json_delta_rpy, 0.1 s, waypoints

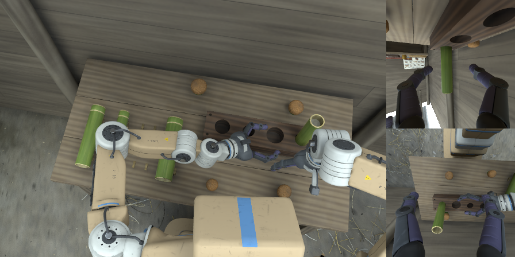R 307 -157 1045, 0 0 -100, 0 100 0, 126, tips 0 -74 146, 0 74 147. L 441 -85 891, 46 -78 -42, 86 50 0, 75, tips 0 46 146, 0 -45 146. Base. Camera -6 85 2091, 35 6 -94, 17 -99 0

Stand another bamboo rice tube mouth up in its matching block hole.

{"right": {"position": {"x": -0.1, "y": 1.0, "z": 0.2}, "rotation": {"roll": -0.1, "pitch": -0.1, "yaw": 0.0}}, "left": {"position": {"x": -19.0, "y": 87.5, "z": 15.0}, "rotation": {"roll": 3.2, "pitch": 5.0, "yaw": 6.8}, "grip": 0.62, "thumb": {"thumb_x": 0.0, "thumb_y": 1.1, "thumb_z": -0.1}, "index": {"index_x": 0.0, "index_y": -0.7, "index_z": -0.1}}, "base": {"forward": 0.7, "left": -0.2, "turn_left": 0.0}}
